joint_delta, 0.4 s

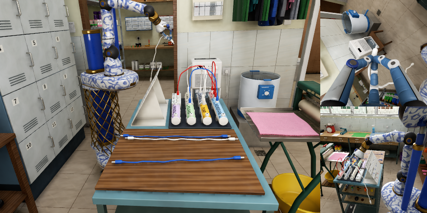R joints -27 -6 -5 113 41 52 139, 408 278 1214, 19 64 -75, -67 -47 -58, 0, tips 0 -8 148, 5 3 146, -8 7 148. Torso joints 564. Base. Camera 1425 -1093 1345, -59 72 -37, 78 63 -4

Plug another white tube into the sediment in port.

R500498500501500501500499t500508496i493496496m509492494 B501514477
